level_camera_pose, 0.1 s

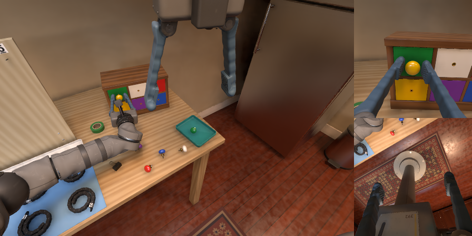R 24 175 238, 0 100 0, 96 0 27, 124. L -258 480 619, -36 0 93, 93 13 36, 35. Camera 1430, 0 70 71, 100 0 0
R506544310500600500596500527124 L435620405464500593593513536035

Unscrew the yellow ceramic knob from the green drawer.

L435620405464500593571565528035
